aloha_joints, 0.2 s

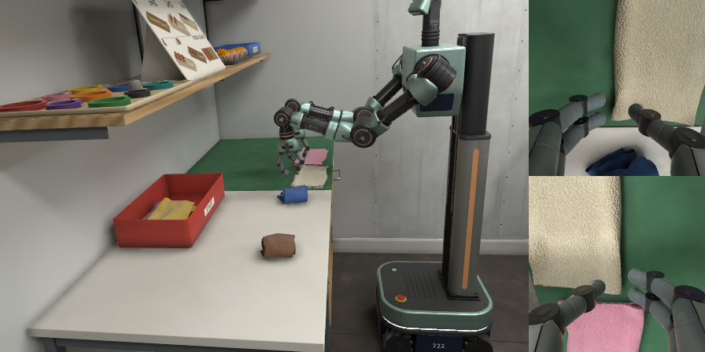R joints 40 -15 67 -8 -112 10, 587 -100 61, -7 6 -100, 100 -5 -8, 24, tips 0 -21 146, 12 20 146, -12 20 147. L joints 43 -15 64 -8 -110 7, 596 101 61, -7 -5 -100, -100 1 7, 24, tips 0 21 146, 12 -20 146, -12 -20 146. Torso joints 672. Base. Camera 390 1784 630, 18 -93 -32, -98 -16 -7
[0.742, -0.260, 1.112, -0.137, -1.925, 0.129, 0.19, 0.000, 0.021, 0.146, 0.012, -0.020, 0.146, -0.012, -0.020, 0.146, 0.706, -0.263, 1.171, -0.134, -1.950, 0.181, 0.19, 0.000, -0.021, 0.146, 0.012, 0.020, 0.146, -0.012, 0.020, 0.147, 0.672, 0.000, 0.000, 0.000]

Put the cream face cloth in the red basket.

[0.738, -0.251, 1.040, -0.125, -1.897, 0.138, 0.19, 0.000, 0.021, 0.146, 0.012, -0.021, 0.147, -0.012, -0.020, 0.146, 0.695, -0.256, 1.113, -0.123, -1.921, 0.192, 0.19, 0.000, -0.021, 0.146, 0.012, 0.020, 0.146, -0.012, 0.020, 0.146, 0.672, 0.000, 0.000, 0.000]
